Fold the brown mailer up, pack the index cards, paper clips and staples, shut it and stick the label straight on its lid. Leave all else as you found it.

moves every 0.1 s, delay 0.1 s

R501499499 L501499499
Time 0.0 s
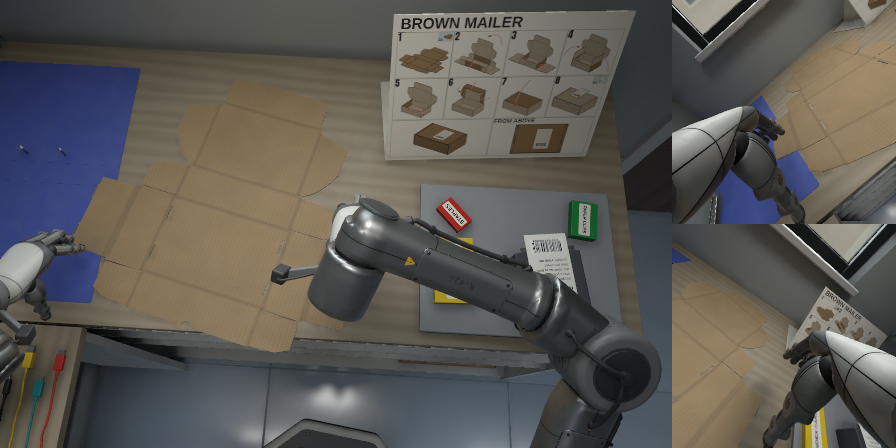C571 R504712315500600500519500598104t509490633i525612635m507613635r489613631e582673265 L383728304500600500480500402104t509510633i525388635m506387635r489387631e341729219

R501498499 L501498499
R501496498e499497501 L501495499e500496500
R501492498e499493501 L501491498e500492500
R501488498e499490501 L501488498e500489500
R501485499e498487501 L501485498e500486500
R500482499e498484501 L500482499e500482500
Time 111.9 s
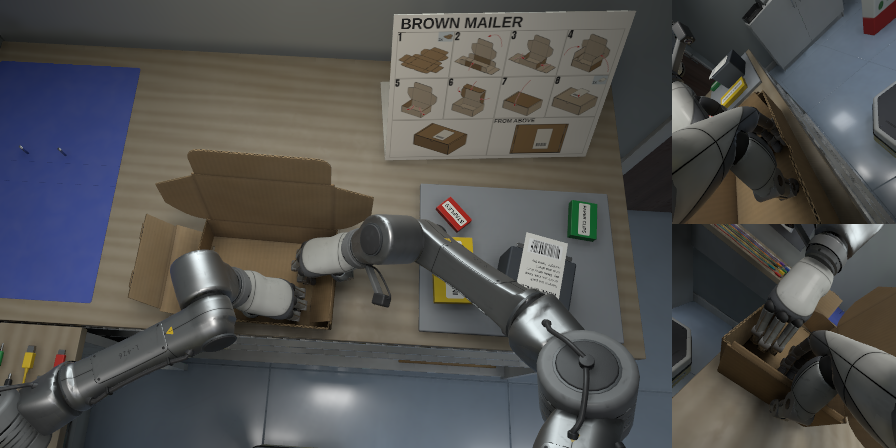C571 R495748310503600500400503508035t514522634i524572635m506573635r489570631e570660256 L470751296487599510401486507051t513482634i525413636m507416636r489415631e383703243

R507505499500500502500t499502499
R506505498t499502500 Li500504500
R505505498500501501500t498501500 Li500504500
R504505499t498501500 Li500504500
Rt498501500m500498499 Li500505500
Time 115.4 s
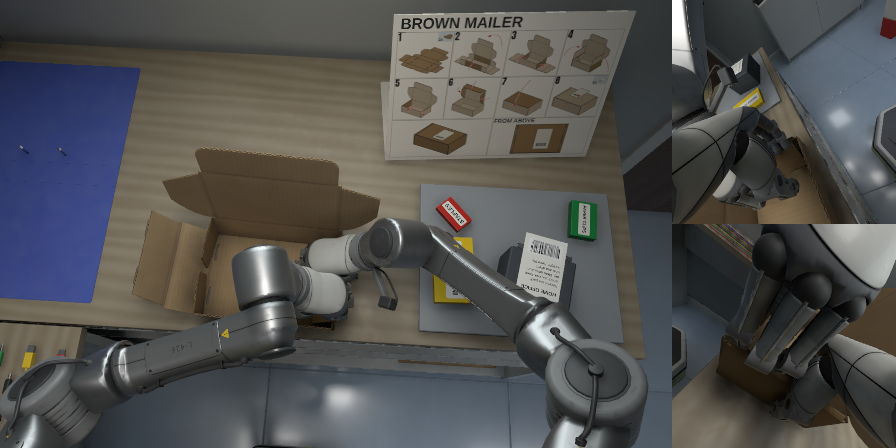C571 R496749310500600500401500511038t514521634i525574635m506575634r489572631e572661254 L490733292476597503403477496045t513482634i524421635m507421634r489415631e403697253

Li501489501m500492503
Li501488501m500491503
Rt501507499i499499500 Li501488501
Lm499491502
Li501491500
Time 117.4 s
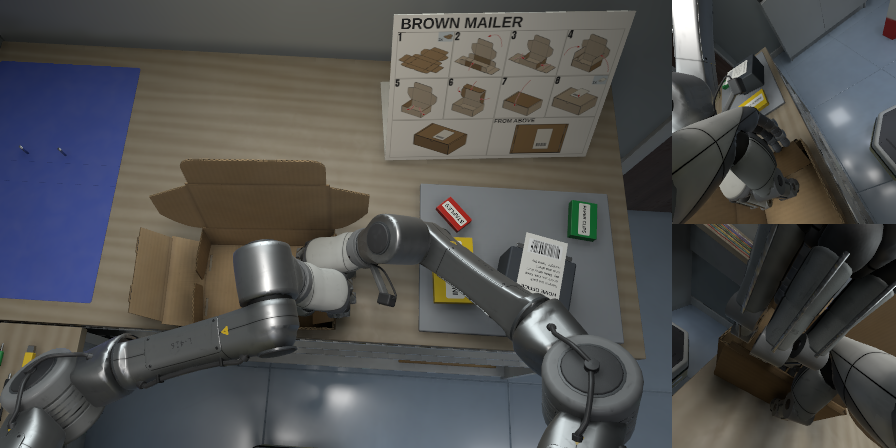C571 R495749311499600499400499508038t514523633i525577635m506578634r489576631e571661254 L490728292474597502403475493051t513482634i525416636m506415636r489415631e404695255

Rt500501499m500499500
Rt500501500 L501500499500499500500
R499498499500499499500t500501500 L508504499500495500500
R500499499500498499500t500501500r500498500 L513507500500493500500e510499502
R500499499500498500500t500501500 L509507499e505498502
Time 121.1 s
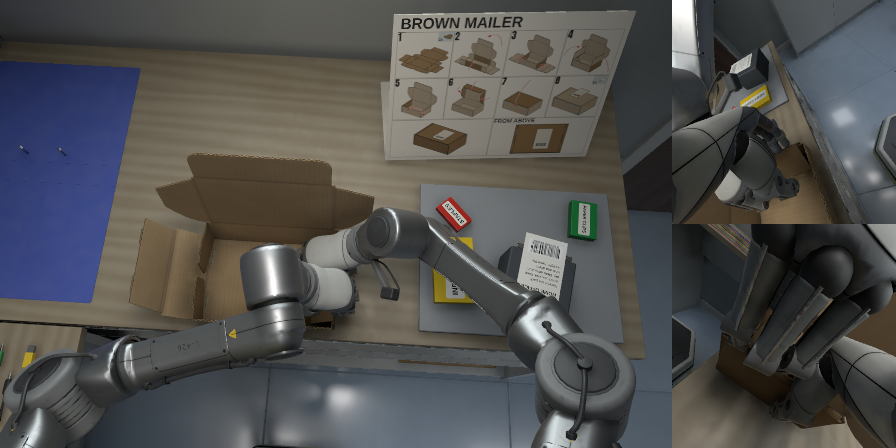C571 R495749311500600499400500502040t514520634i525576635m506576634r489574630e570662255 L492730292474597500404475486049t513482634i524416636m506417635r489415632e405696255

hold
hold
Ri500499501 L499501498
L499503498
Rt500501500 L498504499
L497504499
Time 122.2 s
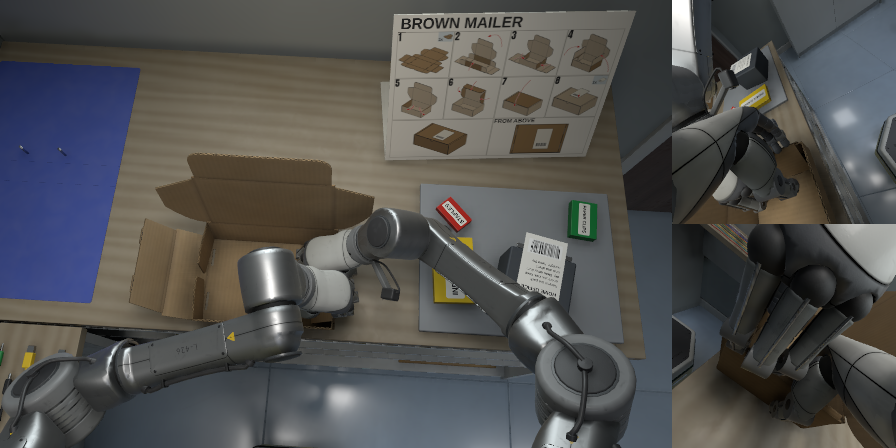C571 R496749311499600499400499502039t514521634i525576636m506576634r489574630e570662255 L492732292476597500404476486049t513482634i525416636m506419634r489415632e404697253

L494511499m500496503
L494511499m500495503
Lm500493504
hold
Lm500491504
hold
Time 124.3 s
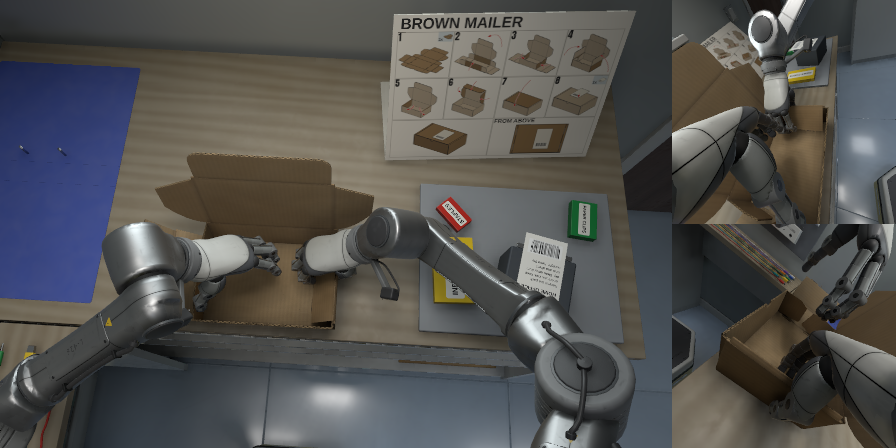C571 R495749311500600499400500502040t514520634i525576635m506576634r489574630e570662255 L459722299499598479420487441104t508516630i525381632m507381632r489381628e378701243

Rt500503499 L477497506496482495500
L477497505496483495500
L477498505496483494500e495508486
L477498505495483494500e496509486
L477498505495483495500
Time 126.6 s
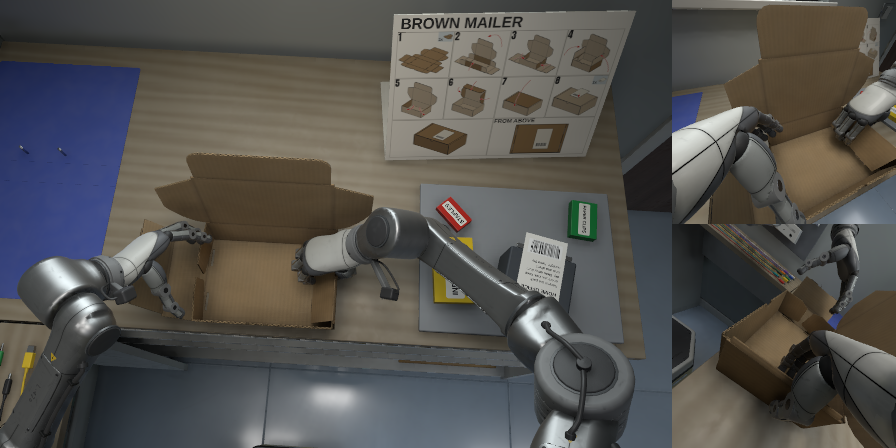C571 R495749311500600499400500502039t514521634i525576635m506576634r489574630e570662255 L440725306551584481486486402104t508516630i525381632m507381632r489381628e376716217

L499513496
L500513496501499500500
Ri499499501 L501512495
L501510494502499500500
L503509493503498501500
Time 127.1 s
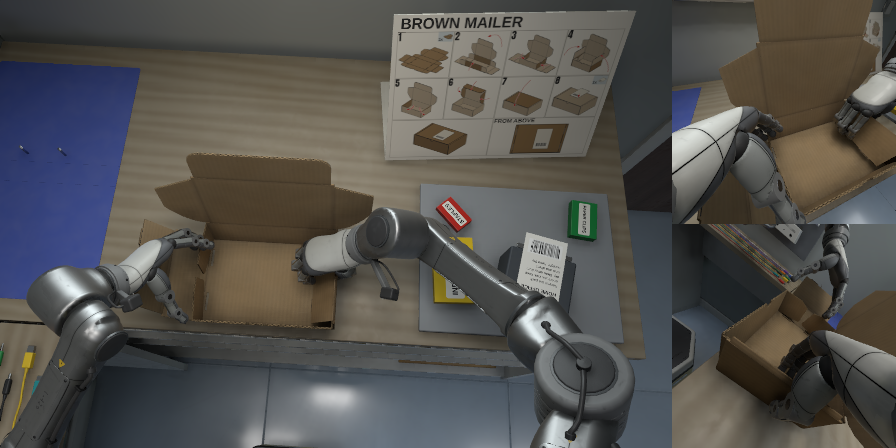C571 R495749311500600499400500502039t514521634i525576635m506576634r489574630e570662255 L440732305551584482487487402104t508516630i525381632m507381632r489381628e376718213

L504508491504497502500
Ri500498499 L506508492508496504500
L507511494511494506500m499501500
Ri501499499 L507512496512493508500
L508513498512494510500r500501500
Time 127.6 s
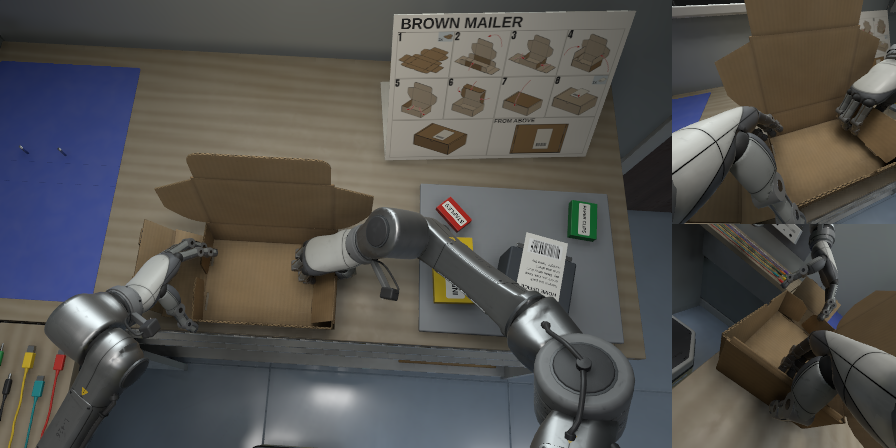C571 R495749311500600499400500502039t514521634i524576636m506576634r489574630e570662255 L441736302548587493492496400104t508516630i525381632m507380632r488380628e381722203

L507514501512496512500
L506513502510497513500m498501500r501501500
L504511503508497512500
L503509503505498511500e507500502
Ri500498499 L502506502502500507500e500499505
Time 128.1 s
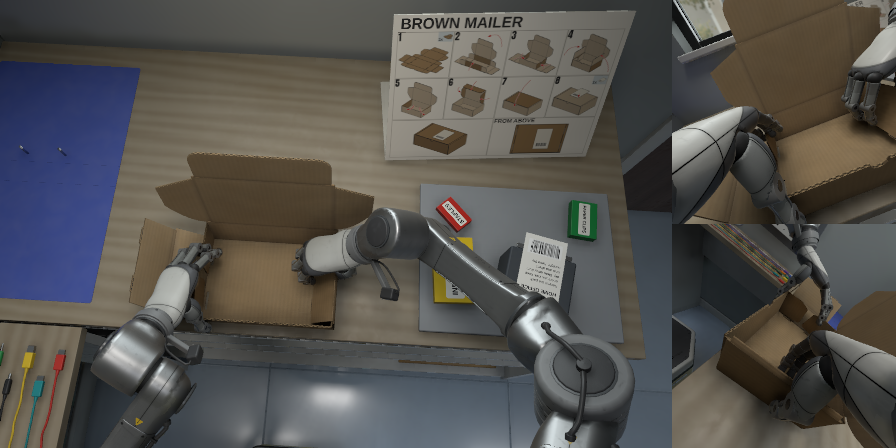C571 R495749311500600499400500502039t514521634i525577635m506576634r489574630e570662255 L444743304528595517500518402104t508517629i525381632m507381632r488381628e390726195

Le498499505
L499502500500500500500r502500501
Lm498500501
hold
Ri499499500m500501500r500501501 Li500503501m499501501r501503501
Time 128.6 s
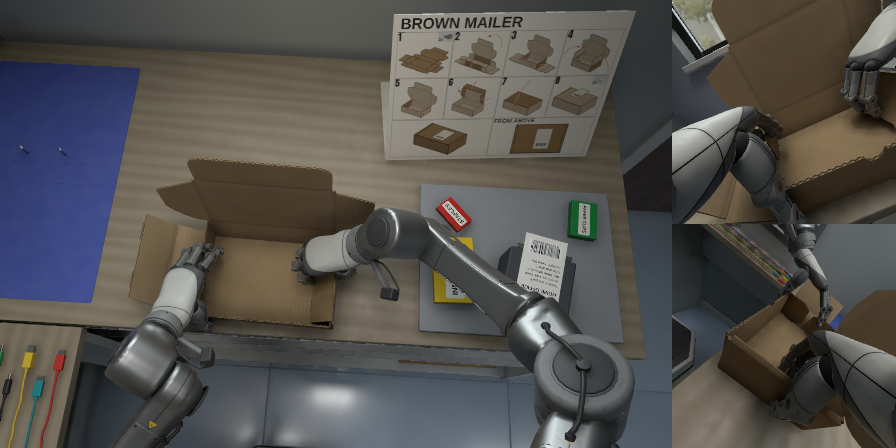C571 R495749311500600499400500502039t514521634i525576635m506576634r489574630e570662255 L444745304522595520499521402104t508516630i525381632m507381632r489381628e390726196

R500497498500504500500t500498500i499506501m500507501r500507501 Lt500495501m500502500r500504502
R501495497500508500500t499496500i499509501m500508501r500511501 Lt500492502i500504501m500503500r500506503
R500494498i500510500 Lt500493502i500503501
R499493499501502501500i500507500m500503500r500505500 Lt499495502
R497492499501500502500i500502500 L499501501499502500500t499497501
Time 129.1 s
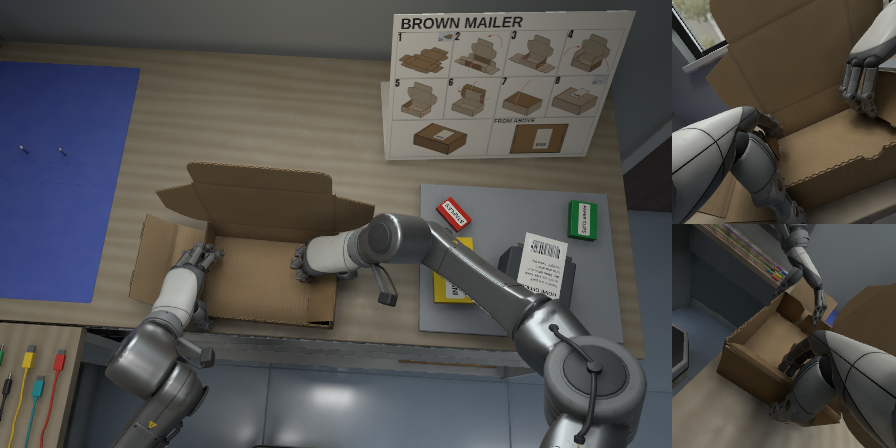C571 R496747311500600499400500509049t513518634i524583636m506583635r489583632e572661254 L444745304522595520499521402104t509512631i525385633m507383632r488384631e390726196

R498493499500500503500i500499500 L498501503499503500500t499498500
R498494499i500497500 L498502503t499496501i500501501m499502501r501502500
R499495499 L499502502t499496501i500502501
Lt499495501i500503501m499502501
Lt499494501i500504501m499503501r501502500
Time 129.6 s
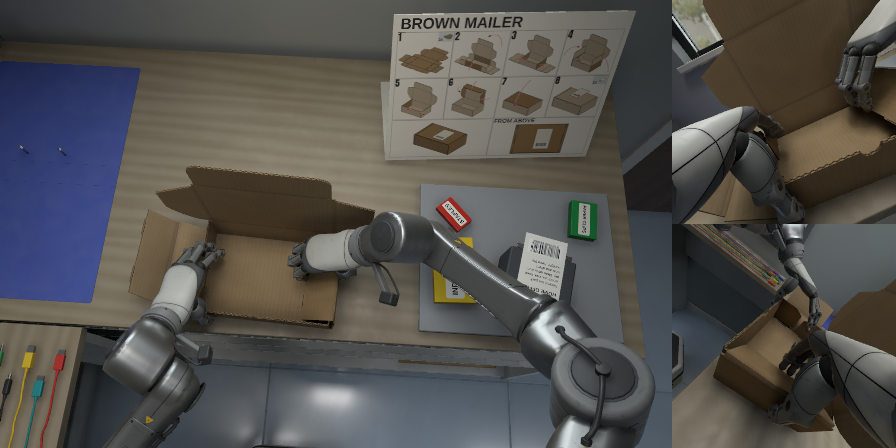C571 R495744311496600500400496509054t513515634i524586635m506586635r489585631e573660254 L444745305522596519496521402104t509508632i525387634m508384633r488387631e389725197

L499501500t499491502i500506502m499505502r501504500
Rt500502500i501499500 Lt499492503r501504500
Lt499496502i500501501r501504500
Rt500503500 Lt499499501i500498500m499501501
Lt499501500i500497500
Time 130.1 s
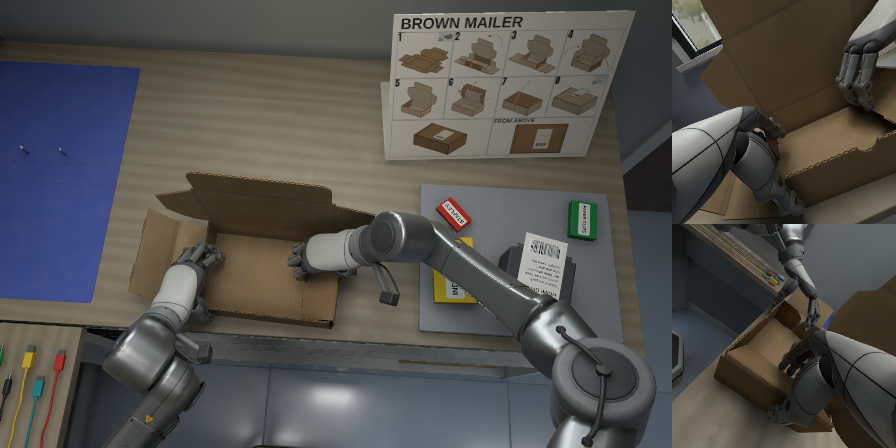C571 R495744311496600500400496509054t513515634i525586635m506586635r489585631e573660254 L444746305522596519496520402098t510504634i525394636m508388634r488389631e389725197

Lt499502499i500497499m499500500
Lt499502499
Lt499500500i500499500m499502501r501503501
Rt501503500m500499500 Li500498499r501504501
Ri499498500
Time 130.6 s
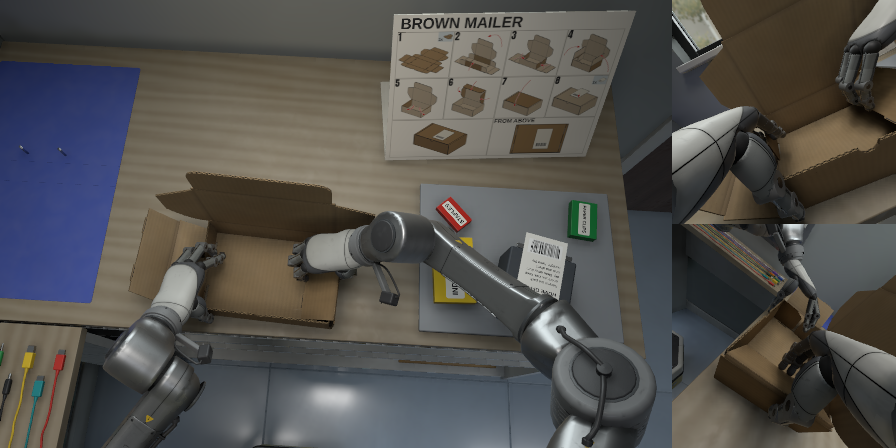C571 R495744311496600500400496509054t513516634i525586635m506586635r489585631e573660253 L444746305522596519496520402102t509508633i524393636m508387635r488390631e389725197

Rt501504500
Lt500499500i500499500
hold
Rm500499500
R499499498500501499500t500501500i500499500m500496500r500496500
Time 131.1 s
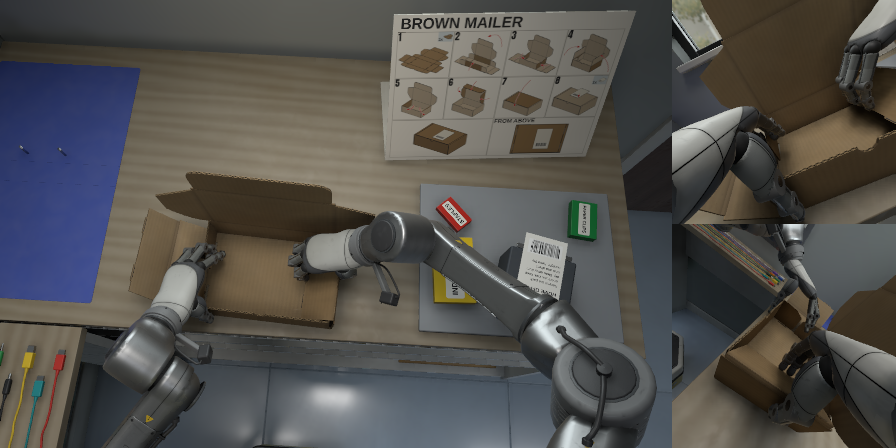C571 R495744311496600500400496509053t513516634i525585636m506585635r489585631e573660253 L444746306522596519496520402103t509508634i525390636m508388635r488392631e389725197

R498500498500503498500m500495500r500495500
R499501498500503498500t501509499i500496500m500498500r500495500
R500503498500501498500t502528494i499486497m500495498
R501505498500500497500t504543487i499478495m500490497
R501506498500500497500t504543485i499477494m500486495
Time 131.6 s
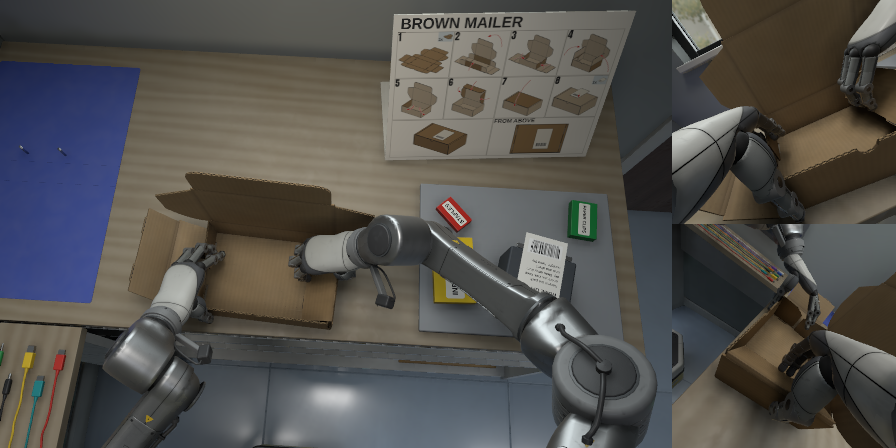C571 R495745310499600500401499512037t515527633i524578634m507581635r489580632e573659254 L444746305522596519496520402103t509508633i525390636m508388635r488392631e389725197

R501505499500500498500t501529488i498478493m500487497r500499500
R502505499500500498500t500522491i498475492m500489498r500496500
R502506498500500498500t499521492r500492500
R503508498t499522491i498475491m499490498r500490500 Lm499502500r501501500
R504509498t499522491i496475491m499489497r500492500 Lr501502500
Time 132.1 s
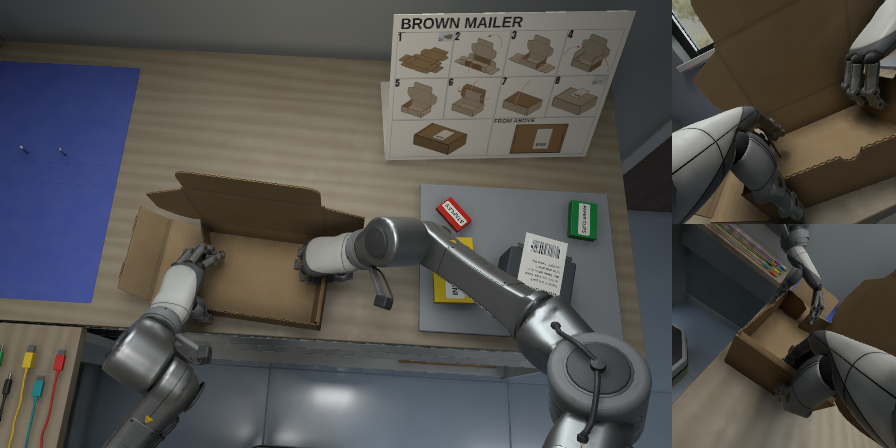C571 R496747310502600500401502512010t518544629i525570634m507570633r489576632e572658255 L444746305522596519496520402103t509508633i525390636m508389636r488394632e389725197

R504509498t498522491r500494500
R505508498t498521491i497478491m500491497
R506508499500500500500t497521490i499477490m500491497r500497500 Li500501500
R507509499500500501500t497521490m500490497
R508510498500500501500t502526487i497481493m499491498r500493497 Lt500499501
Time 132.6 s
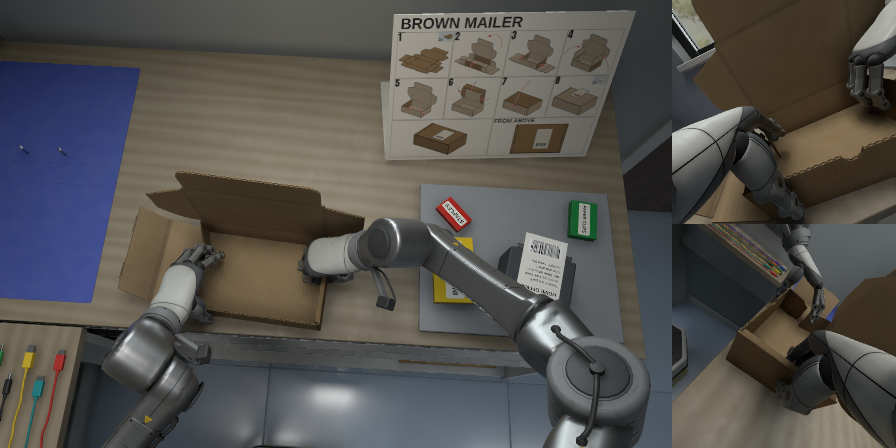C571 R497748310501600500401501512003t518546629i526565633m507566633r489567632e573660254 L444746305522596519496520402101t509508633i524391636m507390635r488395632e389725198

R509510497500500501500t502526487r500492497
Rt502526486
R507511497t502525487i496480492r500493498
Rt502525487
Rt502524487
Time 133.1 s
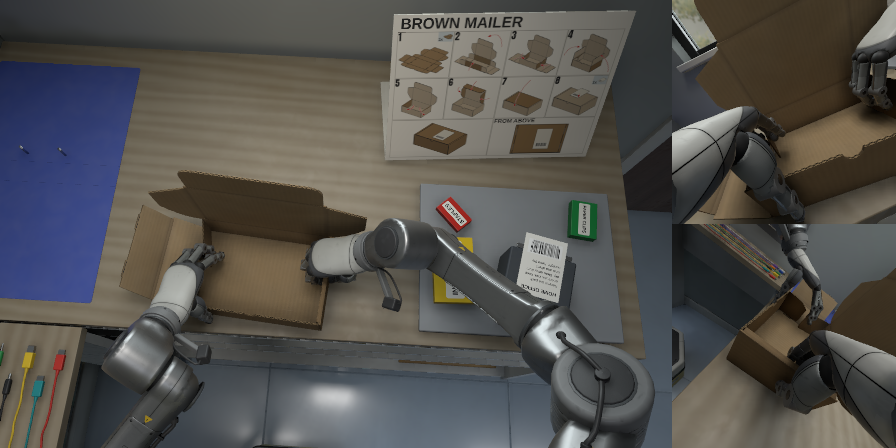C571 R497748310498600500401498512003t519548629i524567634m506567634r489566632e574661253 L444746305522596519496520402101t509507634i524391636m507390635r488395632e389725198

Rt502524487i498479492
Rt502524487
Rt502524487
Rt502524487
Rt502524487
Rt502524487
R505509498t502524487 L499501500500502503500t500501500i500499500m499500500r500499499
R504507498t502524487 L494503501501505509500t499505498i500494498m499495498r500493498
R503506499t502524486 L492503501502506513500t499510495i500490495m499491496r500486496
R501504499t502525486 L493499500502503515500t499511495i500490495m500490496r500485496
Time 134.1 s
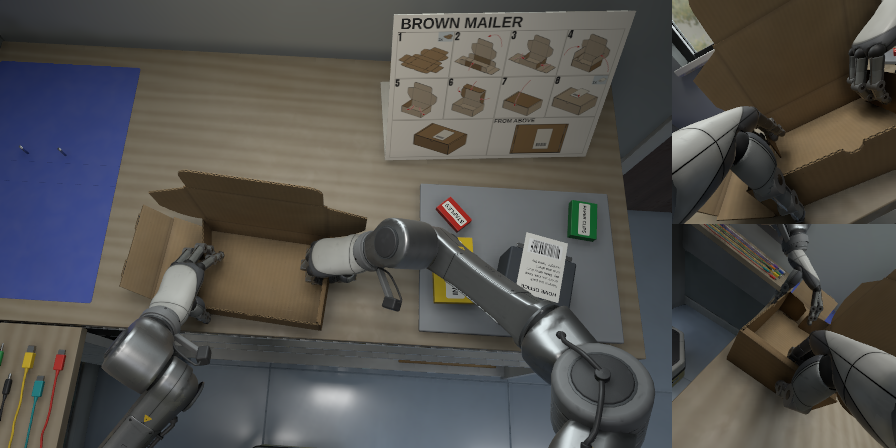C571 R498748310499600500401499512003t519548629i525567634m506566634r489566632e574661253 L442747306517597519492521403104t509509633i525389635m507388635r488393631e387725199

R501503499t502525486 L495493499502501514500t499507496m500492496r501488496
R501503499t502525486r500495498 L497490499501500510500m500496498
Rt502526486 L498488500500500506500m500500499r500499499
Rt502526486 L499485500500500503500r500501500
Rt502526486 L498481499499502499500e492495511
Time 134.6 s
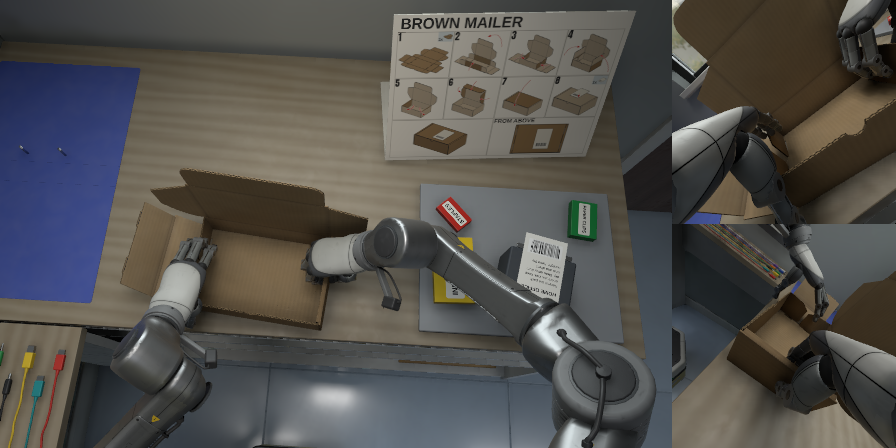C571 R498748310499600500401499512003t518547629i525566634m506566634r489565632e574661253 L439744306498598521485521403104t508519628i525380630m507378630r489377626e386724203

Rt502526486 L495478498496507494500m500500501
Rt502526486 L493475498494510491500
Rt502526486 L492474498494511490500
Rt503526486 L492474497494511490500
Rt503526486 L493474497494511490500
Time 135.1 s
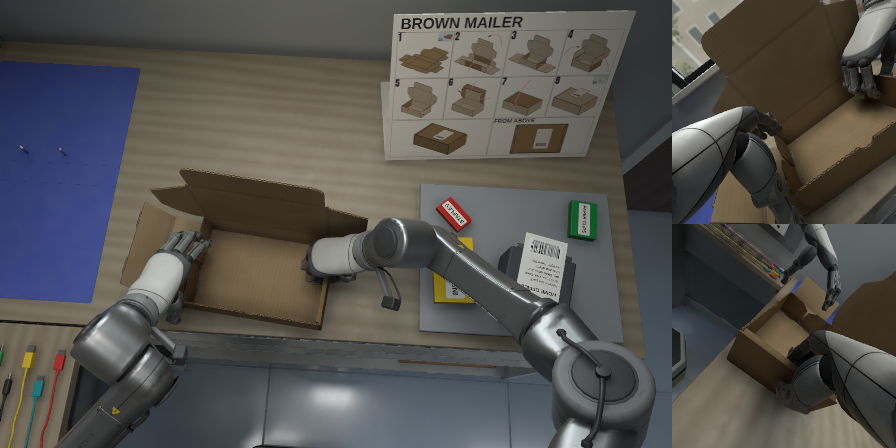C571 R497748310499600500401499512003t518547630i525566634m506566634r488565632e574661253 L437733305507598516476517404104t508519628i525379630m507378631r489378626e377720209

Rt503526486 L495479498495509492500
Rt503526485m500492496 L497489499
Rt503526485 L499497499499501498500
Rt503526485
Rt503526485m500492497
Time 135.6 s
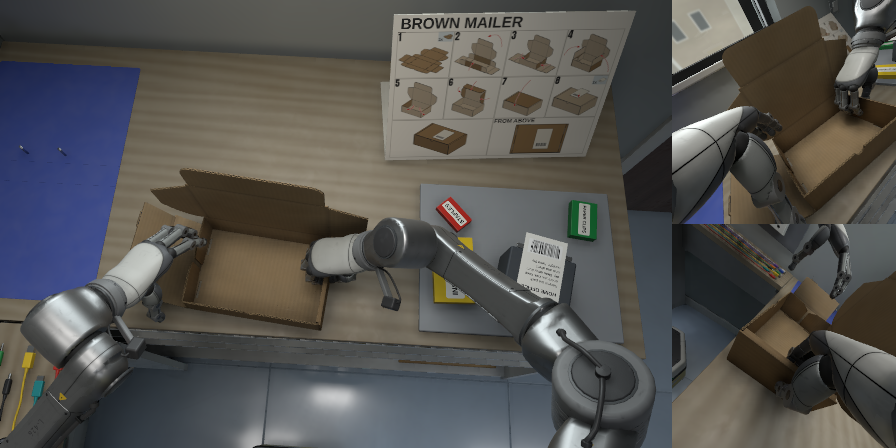C571 R497748310499600500401499512003t518547629i525566634m506566634r488565632e574661253 L435724304521598506464514408104t508519628i525379630m507379631r489378626e369715213

Rt503526486 L504499499500503501500t500496502i500504502m500504502r500503502
Rt503526486 L511499497500509504500t501492504i500508504m500508504r500506504
Rt503526485 L515499496500513505500t501490505i500510505m500511504r500509505
Rt503526485 L517499496499514506500t501490504i500511503m500511503r500511503
Rt503526485 L517498496499514506500t501491502i500511501m500511501r500511502
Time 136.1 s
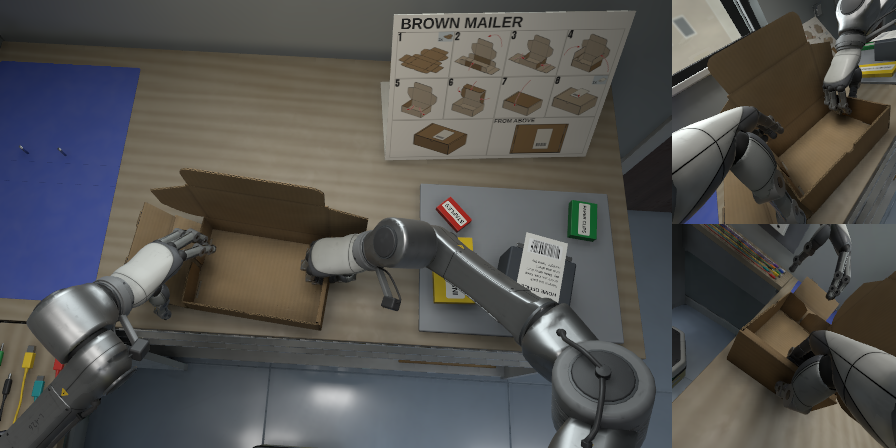C571 R498748310499600500401499512003t518547629i525566634m506566634r488565632e574661253 L438724303518598504456512411104t508514631i525385633m507384634r489382629e368713216

Rt503526485 L517498496499515505500t501491501i500510500m500510500r500511500
Rt503526485 L517499496499515505500t501495500i500509500m500510500r500510500
Rt503526485 L516499496499514505500i500509500m500510500r500510500
Rt503526485 L516498495499514505500t501496500i500510500m500511500r500510500
Rt503526485 L517498495500514505500t501493500i500510500m500511500r500511500
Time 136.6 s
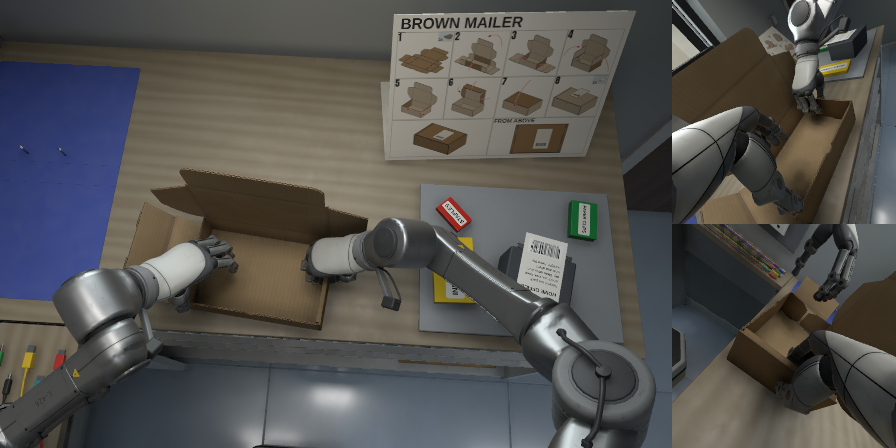C571 R498748310499600500401499512003t518547629i525566634m506566634r488565632e574660253 L447724301508600499433505426083t510501634i524402636m507401635r489400631e368707227

Rt503526485 L517499496500514506500t502490500i500505500m500505500r500511500
Rt503526485 L517499496499515506500t502489500i500505500m500505500r500505500
Rt503526485 L517498496499515505500t502489500i500504500m500504500r500504500
Rt503526485 L517498495499514505500t500497500i500503500m500502500
Rt503526485 L517498495499514505500t501484498i500511498m500507498
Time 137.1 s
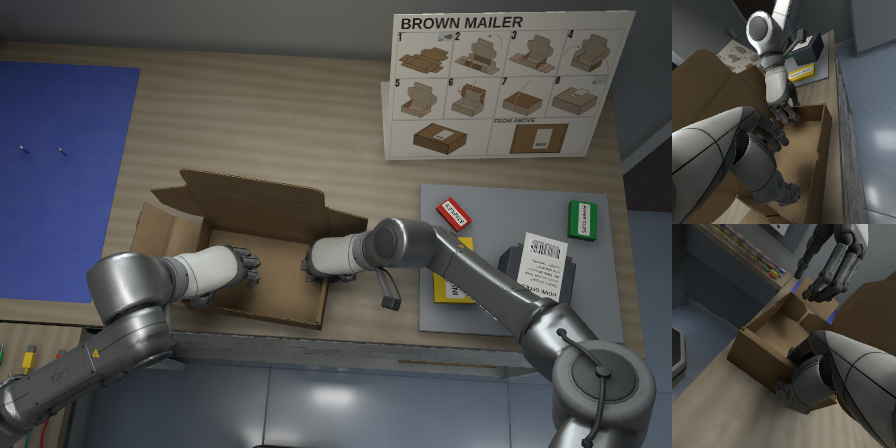C571 R498748310499600500401499512003t518547629i525566634m506566634r488565632e574660253 L456723298495600498414495449056t512487634i524415636m507415635r489414631e371701239

Rt503526485 L516498496499514505500t500499500i500501500m500501500
Rt503526485 L517499495499514505500t500497500i500501500m500501500
Rt503526485 L517499495500514505500t499504501i500495501m500497501
Rt503527485 L517499495500514506500
Rt503527485 L516499495499514506500t500501500
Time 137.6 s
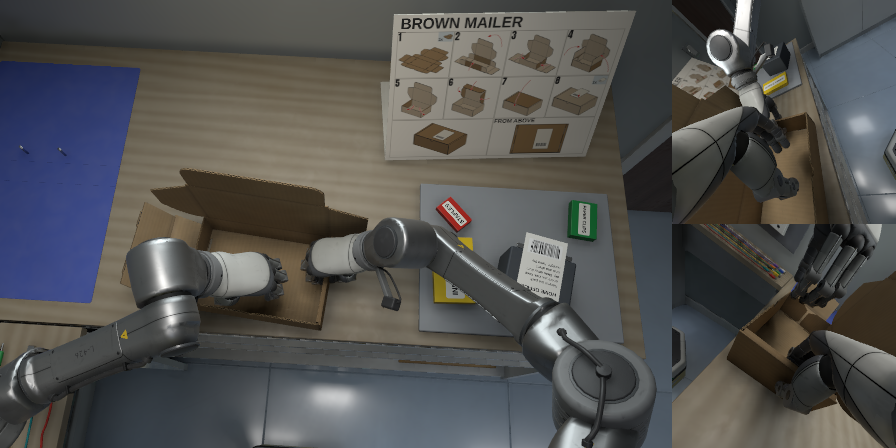C571 R498748310499600500401499512003t518547629i525566634m506566634r488565632e574660253 L465723296485599499405485473047t513481634i524418635m507417635r489416631e378696249

Rt503527485 L520500494499514505500
Rt503527485 L525503494499514505500
Rt503527485 L531507493499511504500
Rt503527485 L536513493500506502500
Rt503527485 L530513494
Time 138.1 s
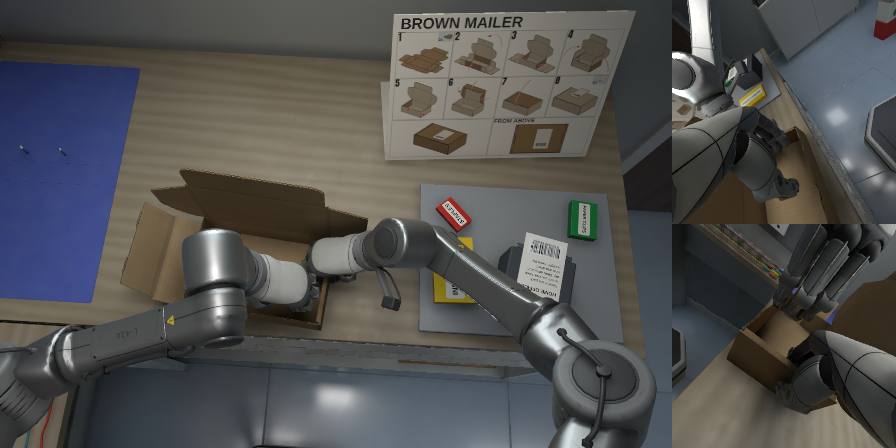C571 R498748310499600500401499512003t518547629i525566634m506566634r488565632e574660253 L475724294476597503403476496050t513482634i524416636m507416635r489416631e390690257

Rt503527485 L515506497
Rt503526485
Rt503526485
Rt503527485
Rt503527485 L499499500500501500500
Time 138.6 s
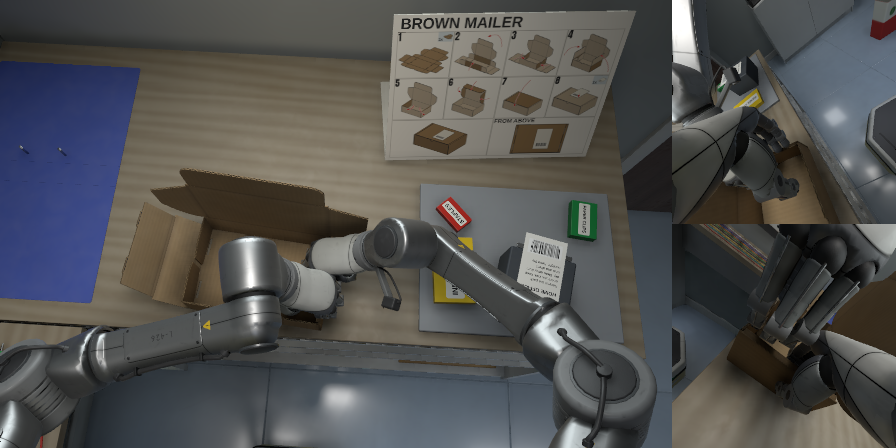C571 R498748310499600500401499512003t518547629i525566634m506566634r488565632e574660253 L485728292474597503403474499050t513482634i524416636m507416635r489416631e397691258

Rt503527485 L499500500
Rt503527485 L498504499500501500500
Rt503527485 L498508498500501500500
Rt503527485 L497509499500501500500
Rt503527485 L497510500
